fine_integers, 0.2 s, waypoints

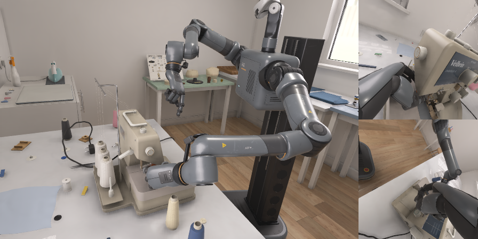R 516 145 1000, 41 -11 -91, -42 86 -30, 0, tips 35 77 95, 30 110 121, 6 40 65, -13 38 60. L 579 405 861, 9 -87 -48, -96 -20 19, 6, tips 16 -29 123, 25 -60 124, 6 -45 64, -14 -43 57. Base. Camera 605 1051 1312, -14 -91 -38, -99 12 6
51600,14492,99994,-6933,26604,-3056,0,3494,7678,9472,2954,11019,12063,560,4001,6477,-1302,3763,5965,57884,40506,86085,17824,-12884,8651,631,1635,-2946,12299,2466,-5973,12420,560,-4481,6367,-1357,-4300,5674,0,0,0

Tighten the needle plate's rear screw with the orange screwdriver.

51639,14467,99976,-6933,26607,-3050,0,3485,7665,9430,2937,10955,12030,560,4003,6468,-1281,3768,5956,57849,40404,86051,18027,-12709,8609,0,1835,-3546,12099,2466,-5373,12220,560,-4490,6370,-1348,-4310,5676,-8,0,1
